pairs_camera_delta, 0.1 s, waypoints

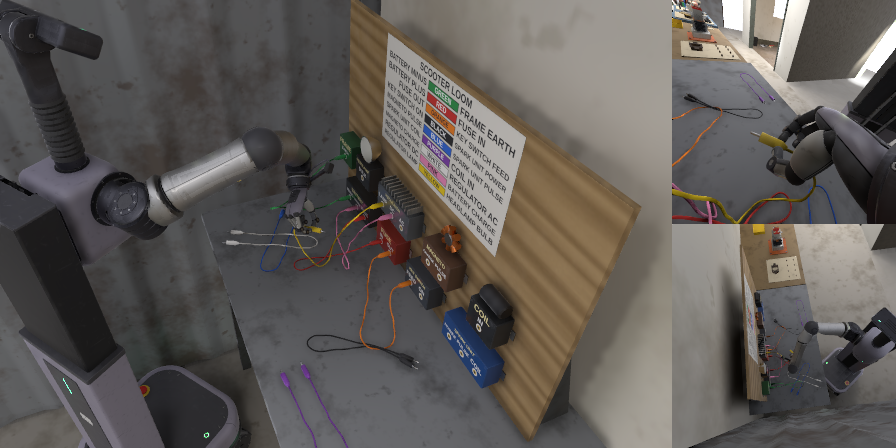R -63 20 1371, 45 84 30, -54 52 -66, 3, tips 15 26 91, 16 46 92, 6 37 56, -8 35 49. Base. Camera 1062, 0 -76 -65

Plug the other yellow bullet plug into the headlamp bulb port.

position x=+25 y=-69 z=+46 rotation rx=+0.6 ry=-19.5 rz=-16.3 grip=-3 thumb thumb_x=+1 thumb_y=+4 thumb_z=-2 index index_x=+0 index_y=-5 index_z=-3 middle middle_x=+0 middle_y=+0 middle_z=+0 ring ring_x=+0 ring_y=+0 ring_z=-1 | base forward=+0 left=+0 turn_left=+0.0
